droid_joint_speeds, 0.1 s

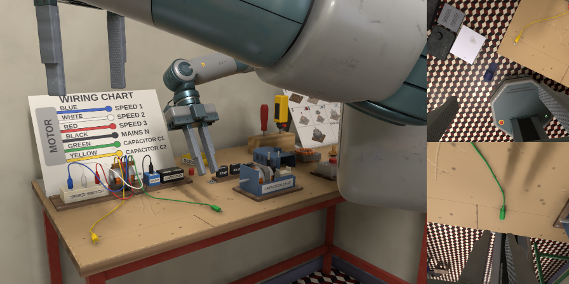R joints 94 49 -103 112 -61 78 -90, 449 -191 903, -42 27 -86, -54 -84 0, 25. L joints 110 36 -81 113 -67 102 -99, 500 147 1133, 0 0 -100, 0 -100 0, 128. Torso joints 664. Base. Camera 100 611 1174, 37 -90 -22, -92 -38 0

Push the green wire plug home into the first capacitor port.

[-0.42, -0.03, 0.01, -0.33, 0.29, 0.01, -0.42, 0.81, 0.00, 0.00, 0.00, 0.00, 0.00, 0.00, 0.00, 0.00, 0.000, 0.000, 0.000, 0.00]
